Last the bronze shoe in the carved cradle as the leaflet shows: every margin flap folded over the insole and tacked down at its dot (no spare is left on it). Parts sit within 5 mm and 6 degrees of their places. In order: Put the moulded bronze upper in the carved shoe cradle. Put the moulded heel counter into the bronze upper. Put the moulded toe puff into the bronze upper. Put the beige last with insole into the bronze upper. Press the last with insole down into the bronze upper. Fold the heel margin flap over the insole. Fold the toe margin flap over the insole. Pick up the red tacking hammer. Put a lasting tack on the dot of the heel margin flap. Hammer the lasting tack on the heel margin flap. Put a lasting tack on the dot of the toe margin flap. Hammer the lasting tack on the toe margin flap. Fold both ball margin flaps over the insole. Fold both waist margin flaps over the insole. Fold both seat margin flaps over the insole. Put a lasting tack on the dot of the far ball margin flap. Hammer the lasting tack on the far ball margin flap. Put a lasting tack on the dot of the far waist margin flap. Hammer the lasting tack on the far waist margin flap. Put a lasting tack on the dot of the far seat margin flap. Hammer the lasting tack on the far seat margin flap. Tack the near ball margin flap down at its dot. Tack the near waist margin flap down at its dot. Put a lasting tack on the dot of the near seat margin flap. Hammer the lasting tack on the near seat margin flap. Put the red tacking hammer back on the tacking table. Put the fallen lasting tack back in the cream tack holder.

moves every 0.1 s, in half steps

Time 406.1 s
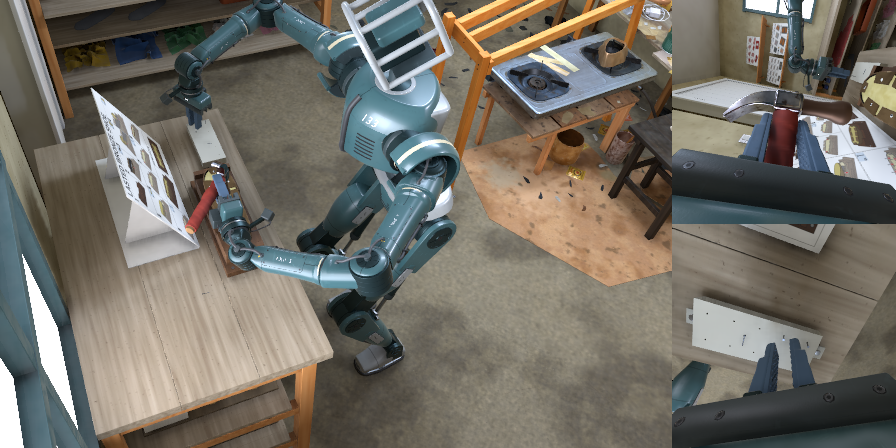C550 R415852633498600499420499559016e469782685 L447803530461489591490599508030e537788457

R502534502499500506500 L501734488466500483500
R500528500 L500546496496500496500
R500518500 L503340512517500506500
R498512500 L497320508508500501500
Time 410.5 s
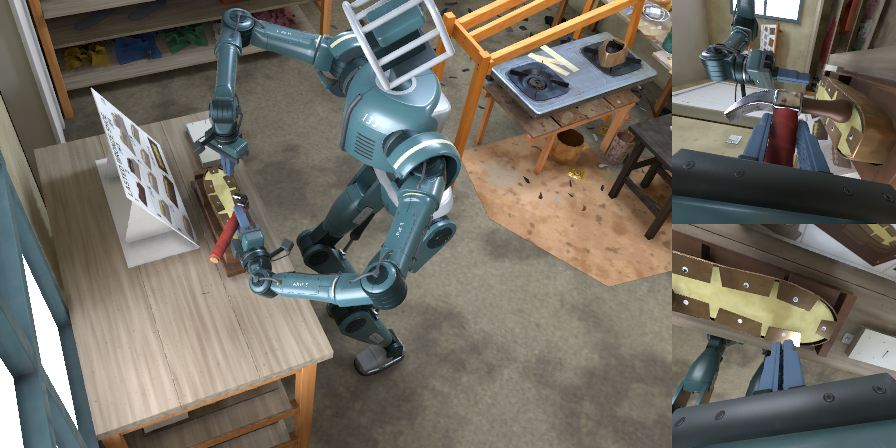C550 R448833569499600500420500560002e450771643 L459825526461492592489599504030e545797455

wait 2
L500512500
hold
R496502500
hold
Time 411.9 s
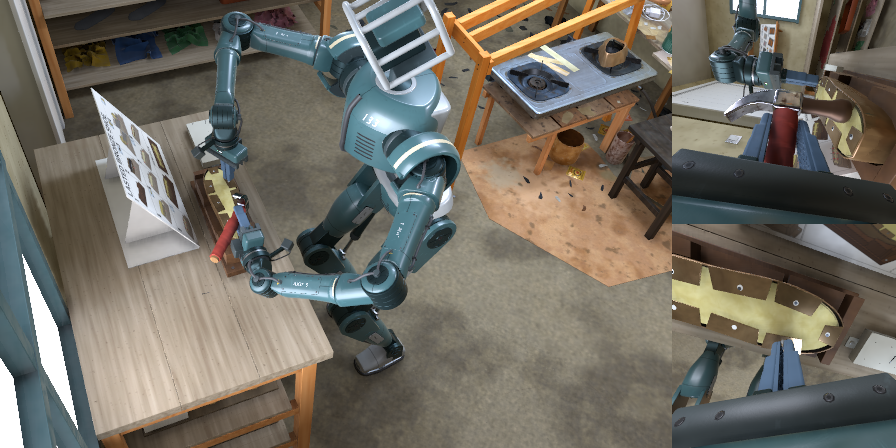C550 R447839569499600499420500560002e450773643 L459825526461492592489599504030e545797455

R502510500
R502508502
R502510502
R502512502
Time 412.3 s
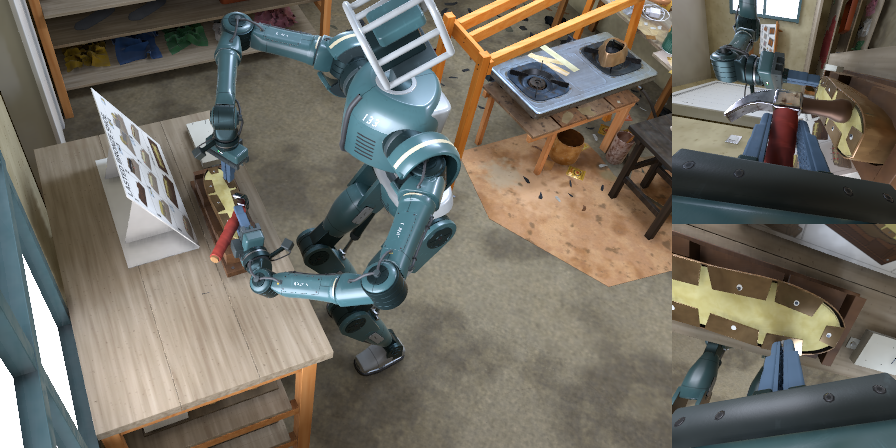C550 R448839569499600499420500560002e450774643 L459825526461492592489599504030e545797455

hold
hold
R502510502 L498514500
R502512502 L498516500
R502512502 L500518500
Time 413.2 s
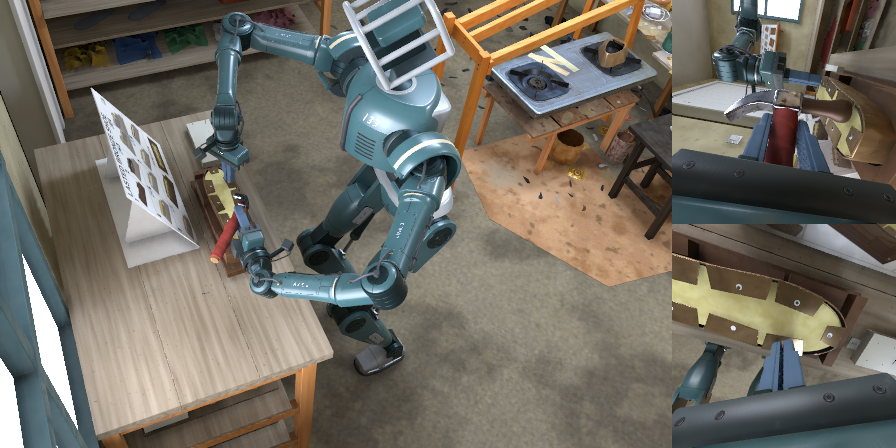C550 R448840569499600499420499560002e450774643 L459825526461491592489599505030e545798455

hold
R500508502
hold
hold
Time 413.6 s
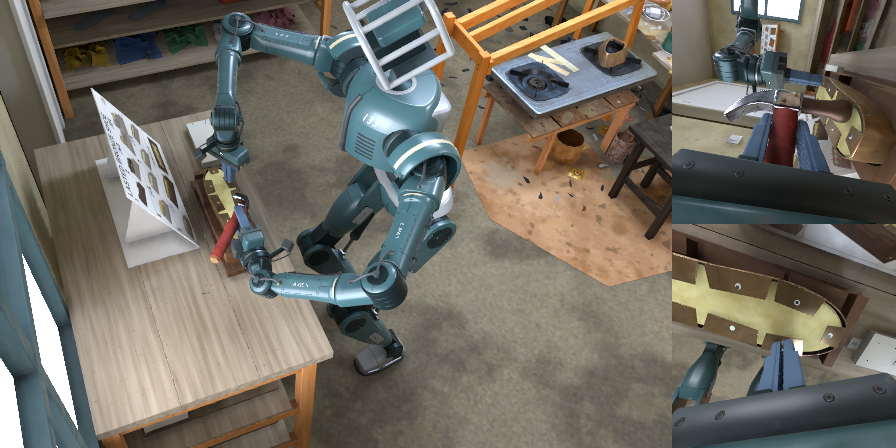C550 R448840569499600499420500560002e450774643 L459825526461491592489599505030e545798455

hold
R500504500500500500516
hold
hold
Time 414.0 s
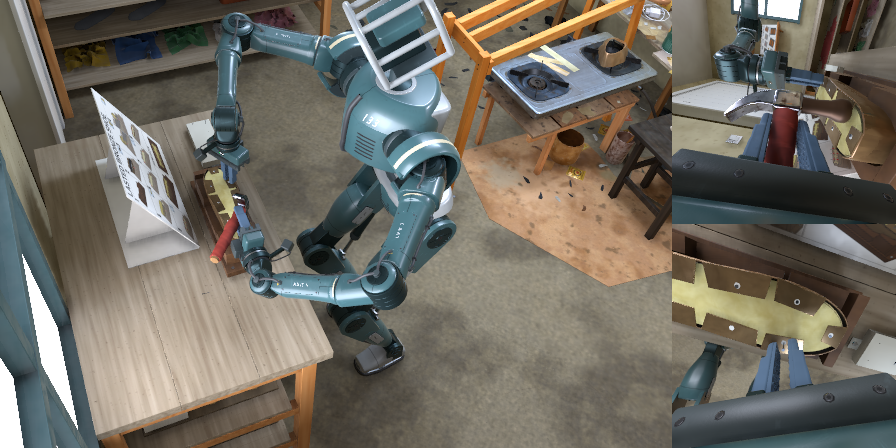C550 R448841569499600499420500560016e450774643 L459825526461491592489599505030e545798455

hold
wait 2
R500498500 L498516500
R500494500 L498512500496500498500
R498486500 L498506500
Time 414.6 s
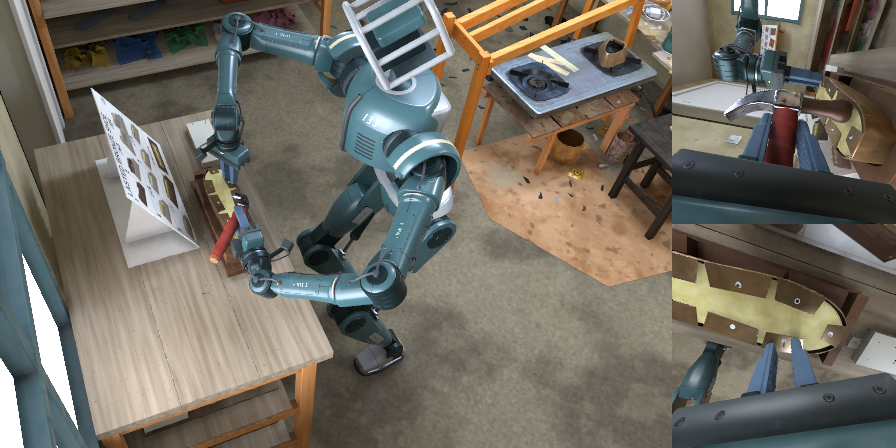C550 R448840569499600499420500560018e450774644 L459825526461491592489599505030e545798455

R498478500 L500498500
R493470509 L500486500498500500500
R486466523 L500472502
R475476553502498498500 L497454508
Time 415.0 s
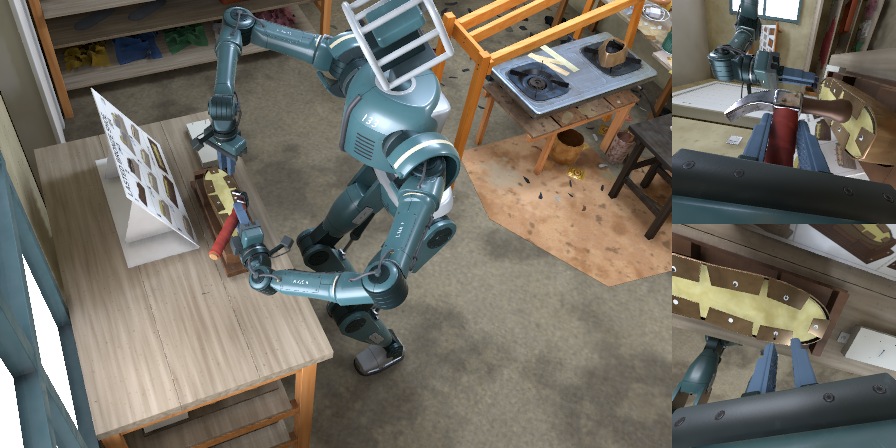C550 R446833573499600499420500560018e450772647 L459821526461493592489599503030e545796455

R462490580 L492444519502500500500
R453500593 L480450546
R449508597 L471458573500500500500
R450518599 L464464588
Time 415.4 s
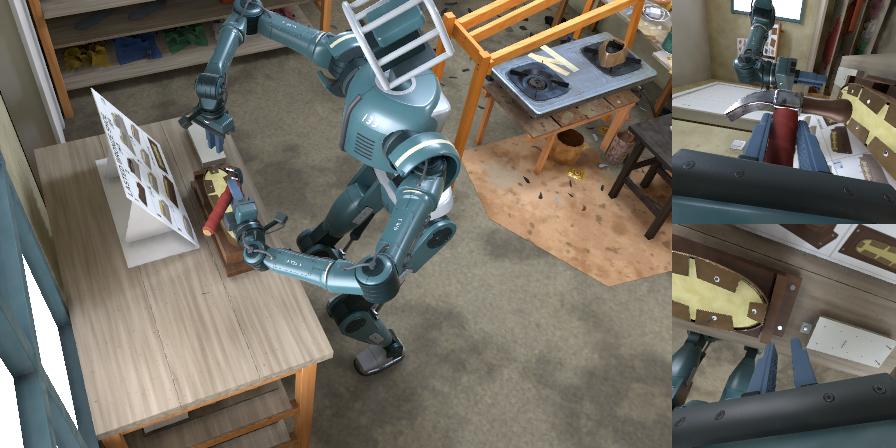C550 R435834594500600500420500560018e456774664 L454811538461493592489599503030e541792456

R452528599e535512569 L461468594498500498500
R452534599 L461470598
R450534599 L463472592498500500500
R450536599 L469478571
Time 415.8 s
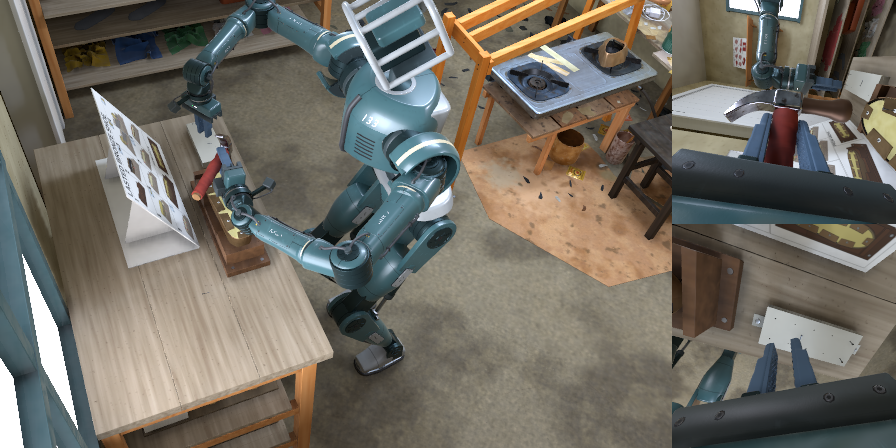C550 R424841616500600500420500560018e463778678 L445805558461495592490599501030e527791464

R449534597 L478484546500500500500
R451532597 L490492523
R453532593
R463526572
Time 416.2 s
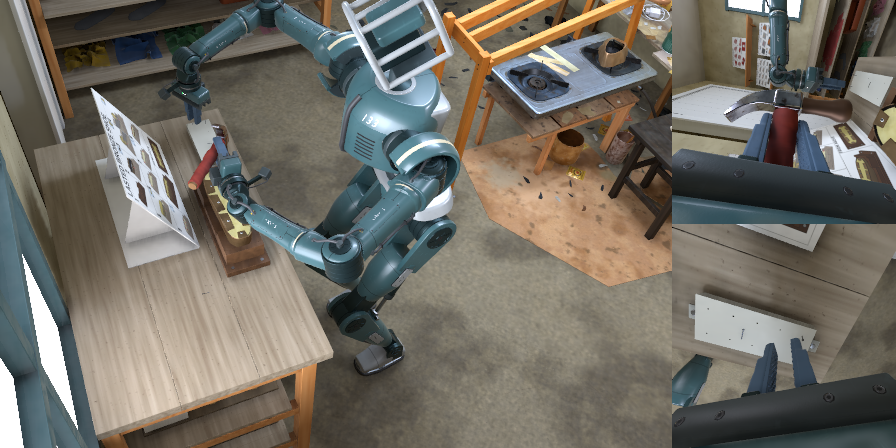C550 R414848637500600500420500560018e469782685 L443803563461495592490600501030e522791467

R477518549
R488508525
hold
hold
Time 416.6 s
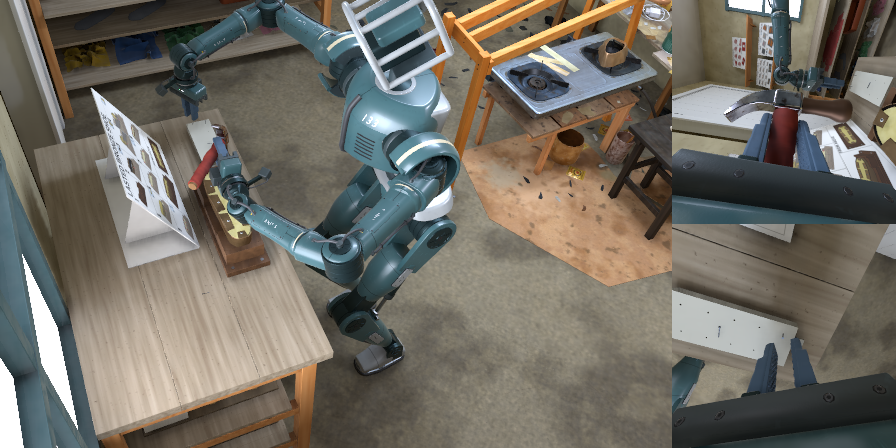C550 R412850642500600500420500560018e471782686 L443803563461495592490600501030e522791467

hold
hold
hold
R502498498
hold
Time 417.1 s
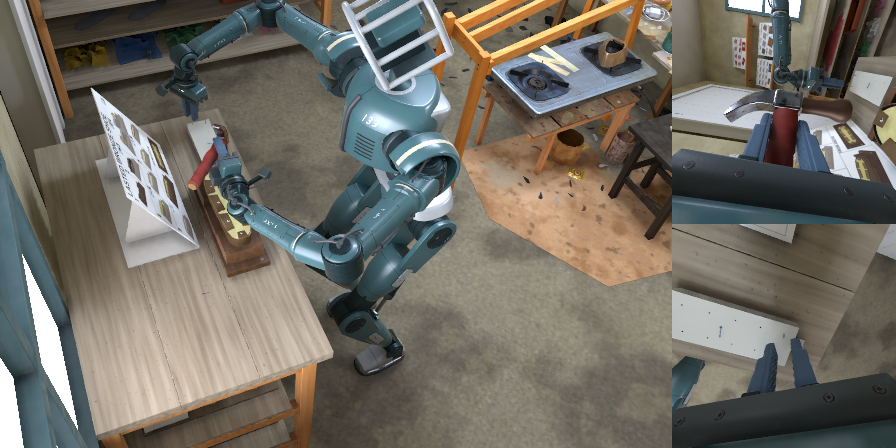C550 R412850642500600500420500560018e471782686 L443804563461495592490600501030e522791467

hold
hold
L500460518503500514500
L499428532507498525500
L500446524506498518500
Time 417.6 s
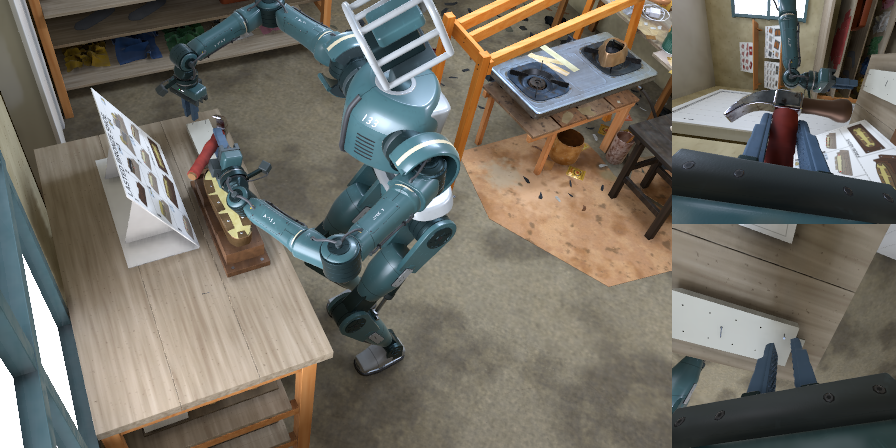C550 R412850642500600500420500560018e471782686 L443796566461490592480598503030e521792468

L503508506498500504500
L509646487479500492500
L516732480466500485500
L504544496496500498500
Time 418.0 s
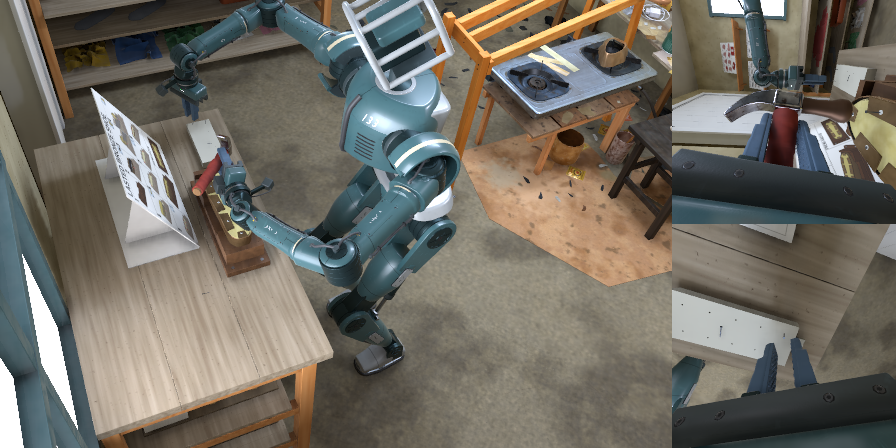C550 R412850642500600500420500560018e471782686 L445821565461502592484598491031e522798469

L487316513525500510500
L496340504520502498500
L512480483502502482500
L508532477498500484500
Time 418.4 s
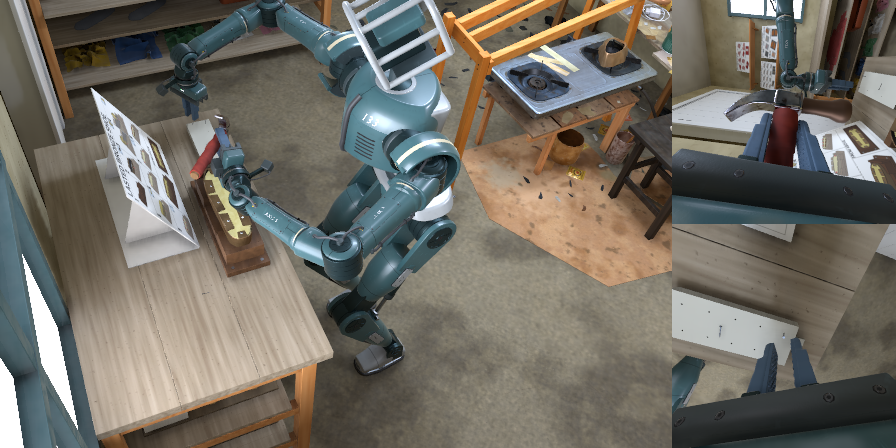C550 R412850642500600500420500560018e471782686 L445800565461495592487599500030e522789467

R500500498 L501512492499500494500
hold
hold
L493482513505500512500
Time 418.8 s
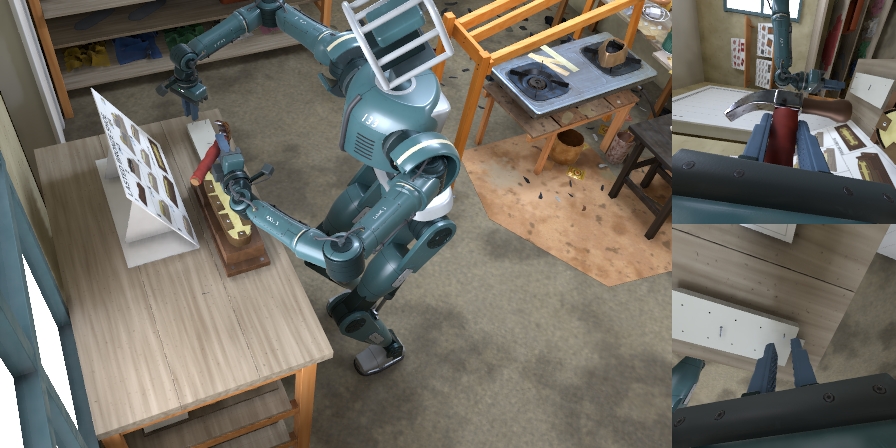C550 R412850642500600500420500560018e471782686 L445801564461496592490599500030e523789467

L488466523506498523500
L490472519504498518500
L498514504498500504500
L509646489479500490500
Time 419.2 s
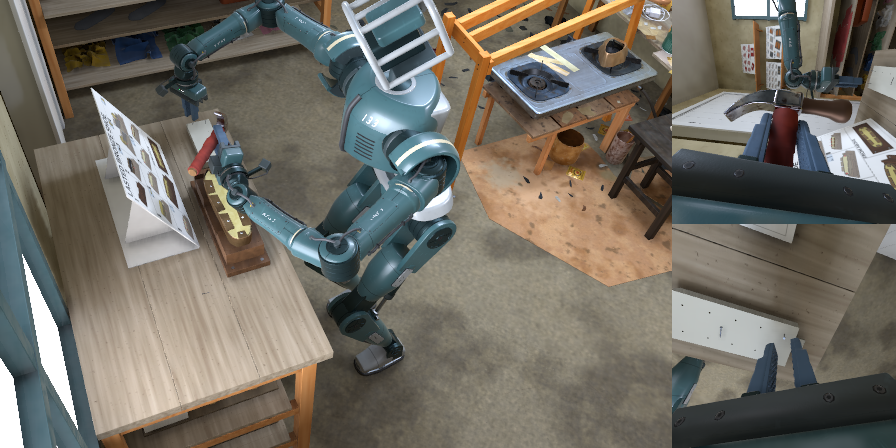C550 R412850641500600500420500560018e470782686 L443799567461491592479598501030e520793469

L516732480466500485500
L504542496496500498500
L487328513523498510500
L486328519521500512500
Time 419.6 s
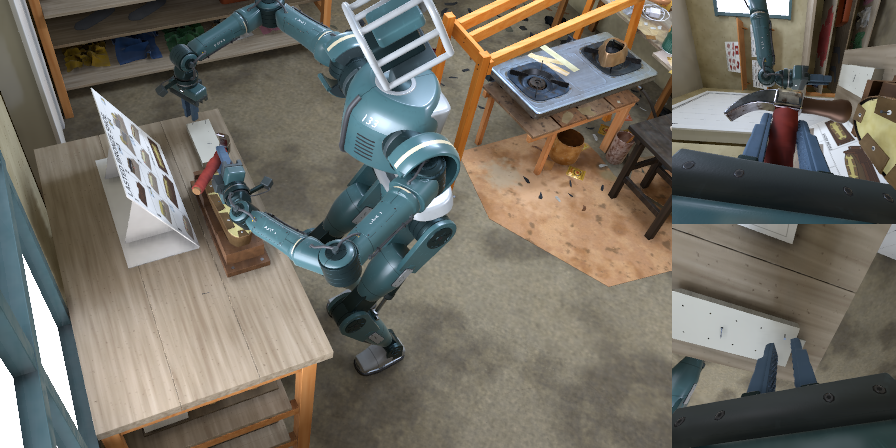C550 R412850641500600500420500560018e470782686 L443806566461494592481598498030e521795469

L497474508504502502500
L510656483481500490500
L525736471466500485500
L508542495494500499500
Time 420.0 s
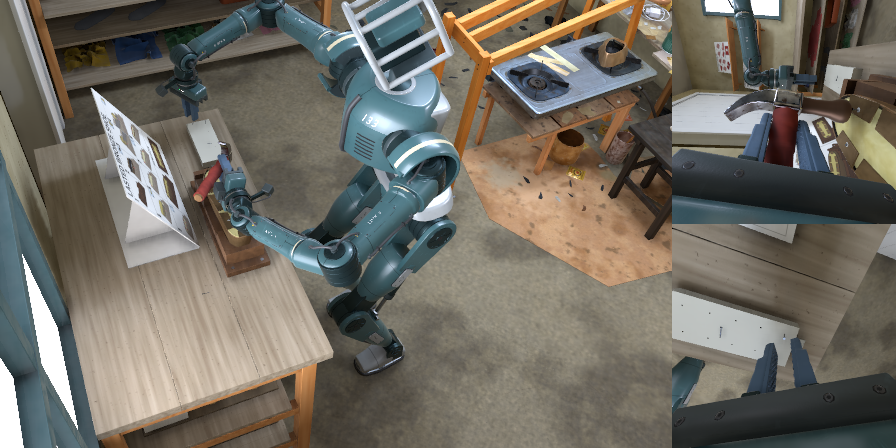C550 R412850641500600500420500560018e470782686 L445823564462502592483598491031e521799469

L480346520521500506500
L470330519530502501500
L485460495519502488500
L507642473492500483500
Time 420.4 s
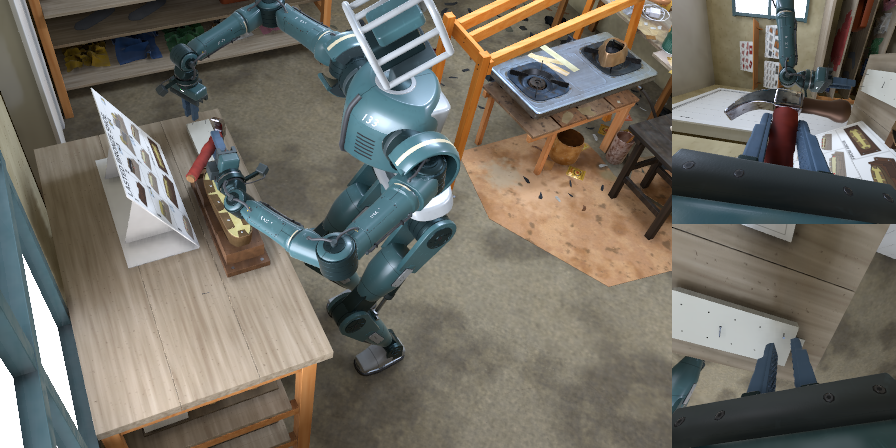C550 R412850642500600500420500560018e471783686 L441803566462490592486599505030e519794470

L525730469472498483500
L506544495496500496500
R500502500500500500497 L482346522519500506500
R500512502498500500500 L478328526519502510500
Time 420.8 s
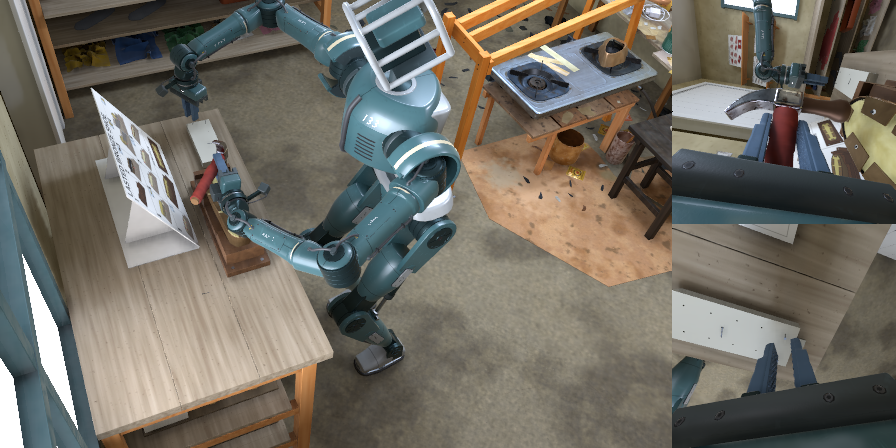C550 R412850641500600500420500560016e470783686 L441811565461492591489599504031e520797470

R502516504498500504500 L499454508504502504500
R502526502499500506500 L516638482481500492500
R502532502497500506500 L527730471468498485500
R502530502 L505542493496500496500
